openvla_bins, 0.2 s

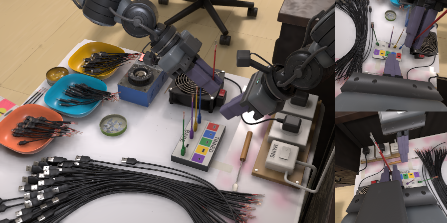R 98 -58 958, 74 64 21, -38 65 -65, 11. L 127 -1 931, -58 38 72, 39 -65 66, 0. Base. Camera 780, -2 -71 -70

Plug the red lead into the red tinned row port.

128 143 143 128 128 128 0 128 128 128 128 128 128 0 128 128 128
